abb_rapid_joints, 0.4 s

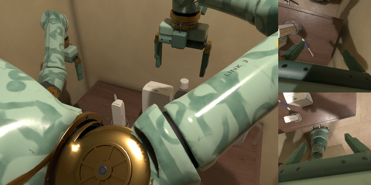R joints 122 42 -109 102 -102 105 -157, 436 -206 479, 0 0 -100, 0 -100 0, 110. L joints 48 -23 31 88 65 161 77, 498 255 297, 0 0 -100, 0 100 0, 110. Torso joints 513. Camera -111 -337 835, 71 33 -63, 41 -91 -2
T_ROB_R: MoveAbsJ [121.6,41.9,-109.5,102.3,-101.7,105.3,-157.3], vmax, fine, tool0;
T_ROB_R: g_MoveTo 110.0;
T_ROB_L: MoveAbsJ [48.4,-23.1,31.4,87.7,65.1,161.0,77.0], vmax, fine, tool0;
T_ROB_L: g_MoveTo 110.0;
Set_torso [512.8];

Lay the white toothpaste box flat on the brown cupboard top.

T_ROB_R: MoveAbsJ [121.6,41.9,-109.5,102.2,-101.7,105.3,-157.4], vmax, fine, tool0;
T_ROB_L: MoveAbsJ [48.4,-22.8,30.1,86.9,67.0,160.0,75.5], vmax, fine, tool0;
